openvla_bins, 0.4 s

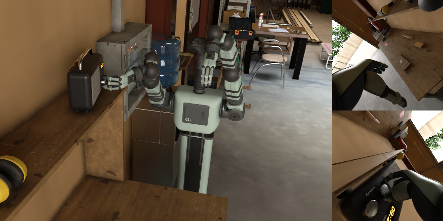R -243 -115 1348, -100 -6 2, -5 53 -85, 4, tips 1 28 105, 25 52 105, 5 38 59, -8 34 53. L 165 -132 1433, -4 90 44, 22 -42 88, 81, tips 13 10 103, 18 -89 104, 3 -89 105, -11 -90 102. Camera 1078, 4 -90 -44

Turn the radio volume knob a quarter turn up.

128 128 128 128 128 128 0 130 127 127 126 129 127 128 128 128 128 128 128 128 128 128 128 128 128 255 128 128 128 128 128 128 128 128 128 128 128 128
